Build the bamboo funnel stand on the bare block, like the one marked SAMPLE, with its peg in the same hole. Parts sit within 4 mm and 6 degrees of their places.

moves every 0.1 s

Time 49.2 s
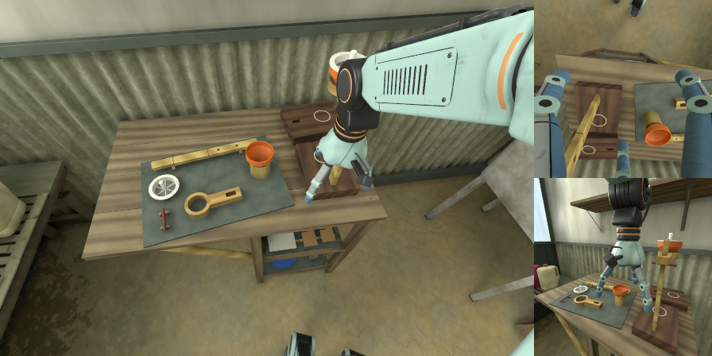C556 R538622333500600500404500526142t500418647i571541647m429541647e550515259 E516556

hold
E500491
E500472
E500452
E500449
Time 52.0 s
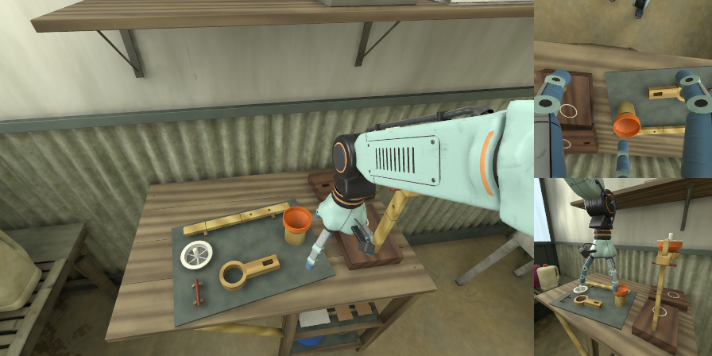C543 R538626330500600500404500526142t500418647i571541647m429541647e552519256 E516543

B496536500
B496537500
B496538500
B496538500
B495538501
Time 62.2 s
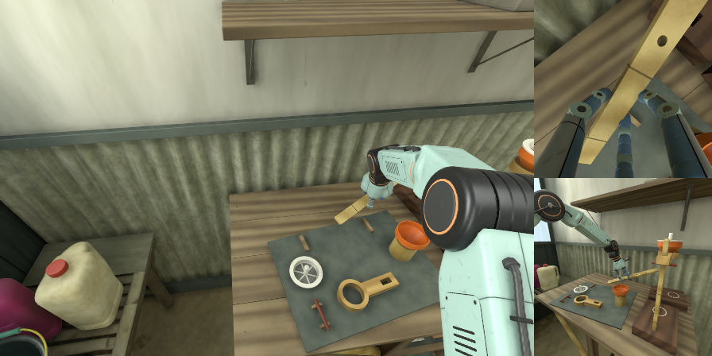C543 R593658397525589537556519419039t500473655i523516654m478516654e564560299 E516543

R541477521519488491500
R539475520518489491500
R537473520518489490500
R537473519518489490500
R539472520518489490500
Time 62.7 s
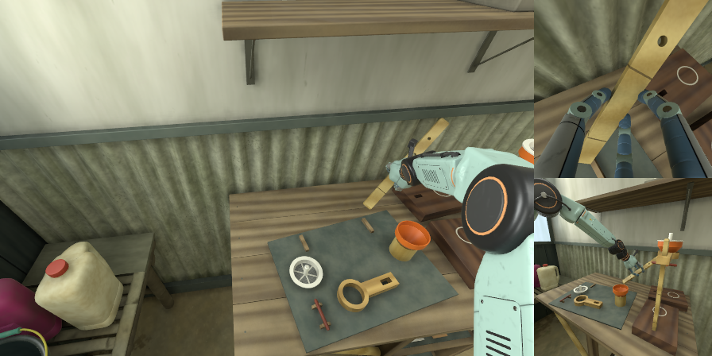C543 R614643409527567569575531441039t500473655i523516654m478516654e574556294 E516543

R543473522518490489500
R547477525518492489500
R548482525517493489500
R542487520516491488500
R535491514516488487500
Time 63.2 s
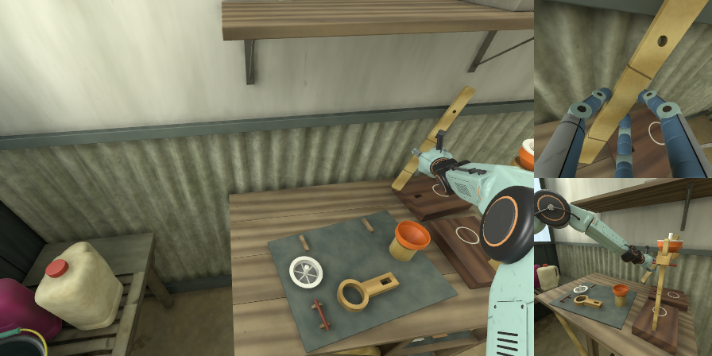C543 R637632421523536590590528466039t500473655i523516654m478516654e586567296 E516543

R526496507515487486500
R518500502514486486500
R511502496513485487500
R506505491512484487500
R502506488511485489500
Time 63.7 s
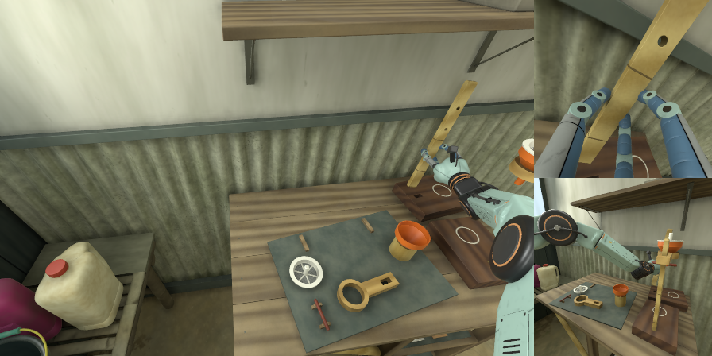C543 R643632420502510599600509497039t500473655i523516654m478516654e598582295 E516543

R499507488509487491500
R498506489507490494500
R497504491505493496500
R498503494503496498500
R500501498
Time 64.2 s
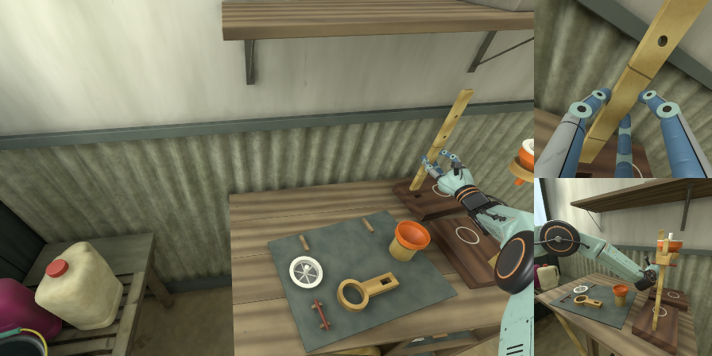C543 R642634415489500599599500511039t500473655i523516654m478516654e604589293 E516543

hold
hold
R508501491501501500500
R515502483502502501500
R512504486502502501500
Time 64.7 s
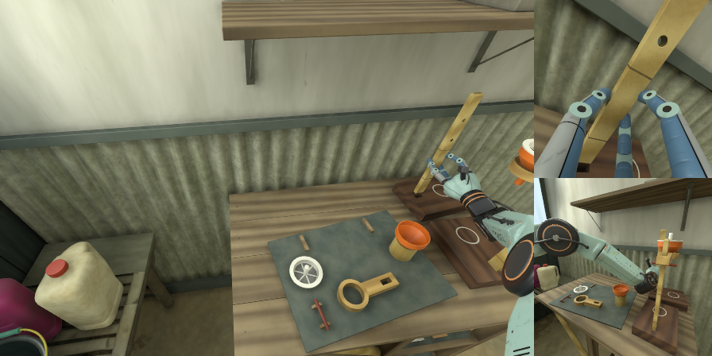C543 R646635411491498600600501509039t500473655i523516654m478516654e606589292 E516543

R506507494
R501509499
R500510500
R500513500
R500516500
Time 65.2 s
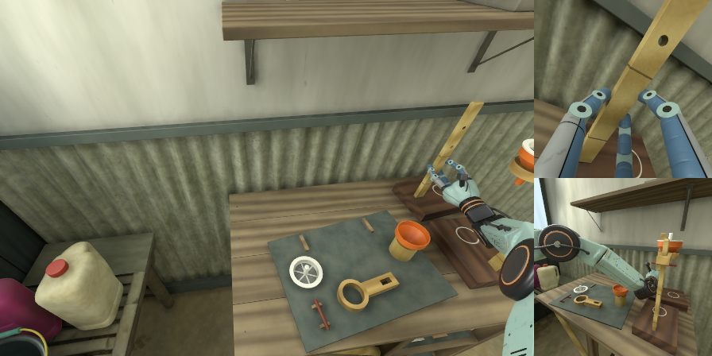C543 R647640410491497600600500509039t500473655i523516654m479516654e607592292 E516543

R500518500
R500522500
R500520500
R500508500
R500504499
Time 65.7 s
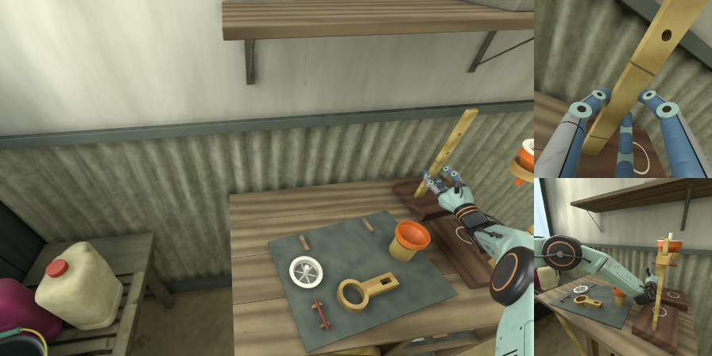C543 R647647410491497600600500509036t500473655i523516654m483516653e607599292 E516543

hold
hold
hold
R501503500500499500500
R502504500
R502506500
